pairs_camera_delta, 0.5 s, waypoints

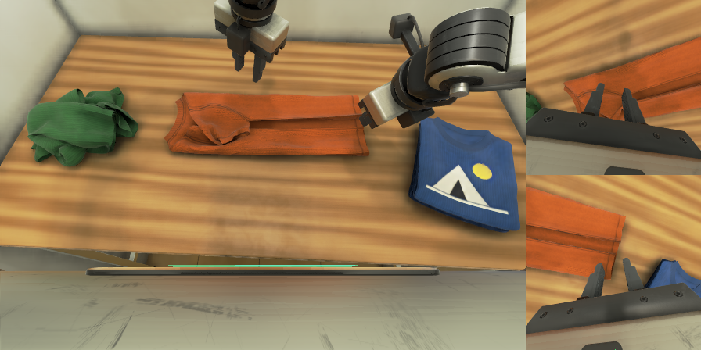R 212 -114 451, 4 4 100, 89 -46 -2, 34. L -29 -210 477, -10 30 95, 82 56 -9, 33. Base. Head 0 63. Camera 1242, 0 -45 -89

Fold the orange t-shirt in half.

R: position x=+0 y=+15 z=-7 rotation rx=-1.1 ry=+0.1 rz=+17.9 | L: position x=+9 y=-33 z=+17 rotation rx=+0.1 ry=-9.0 rz=-31.8 grip=+2 | base forward=+0 left=+0 turn_left=+0.0
